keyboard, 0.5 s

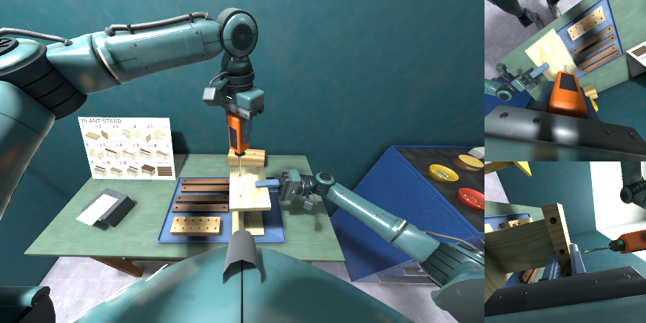R 54 428 312, -100 2 -4, -2 -100 -1, 18. L -8 248 350, 1 100 2, -72 -1 70, 42. Base. Head 0 45. Camera 644, 0 71 71, 100 0 0

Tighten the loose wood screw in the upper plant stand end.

R> x17 L> f3 x10
